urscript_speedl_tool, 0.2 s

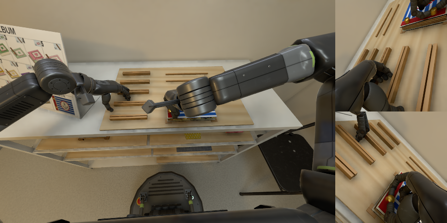R 19 373 258, -1 100 0, -25 0 97, 4, tips 16 33 106, 23 59 108, 6 45 62, -10 42 56, -22 42 51. L -208 385 308, 0 100 1, -67 1 -74, 69, tips 15 -5 124, 20 -89 125, 5 -89 125, -13 -89 122, -27 -92 108. Base. Head -3 47. Camera 1268, 1 82 57, 100 -1 0

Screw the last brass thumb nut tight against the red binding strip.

speedl(in_tool([-0.003, -0.009, 0.000, 0.00, -0.02, 1.82]), a=5) # right
rq_move(255) # right
set_thumb([0.005, 0.001, 0.001]) # right
set_index([0.000, 0.000, 0.000]) # right
set_middle([0.000, 0.000, 0.000]) # right
set_ring([0.000, 0.000, 0.000]) # right
set_little([0.000, 0.000, 0.000]) # right
speedl(in_tool([0.000, 0.000, 0.000, 0.00, 0.00, 0.00]), a=5) # left
rq_move(72) # left
set_thumb([0.000, 0.000, 0.000]) # left
set_index([0.000, 0.000, 0.000]) # left
set_middle([0.000, 0.000, 0.000]) # left
set_ring([0.000, 0.000, 0.000]) # left
set_little([0.000, 0.000, 0.000]) # left
set_base([0.000, 0.000, 0.00])
set_head([0.00, 0.00])
